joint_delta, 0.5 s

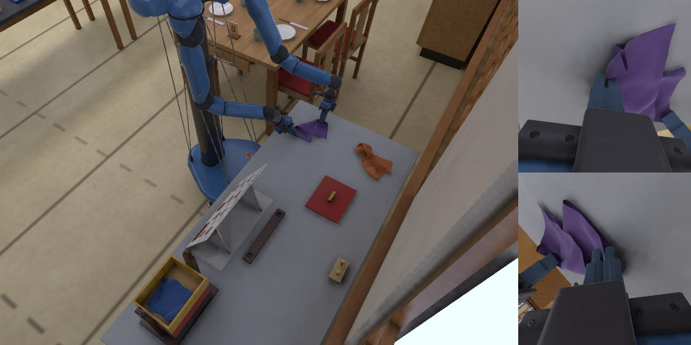R joints -32 -4 86 12 -43 72, 451 55 29, 46 45 -77, -54 -54 -64, 4. L joints 9 19 63 20 -86 -12, 537 215 29, 0 -34 -94, -1 -94 34, 2. Torso joints 784. Base. Camera 1024 -1156 1531, -32 48 -82, 84 55 0

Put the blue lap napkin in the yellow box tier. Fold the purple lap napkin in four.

R500501499500500500496 L500500500500500500502
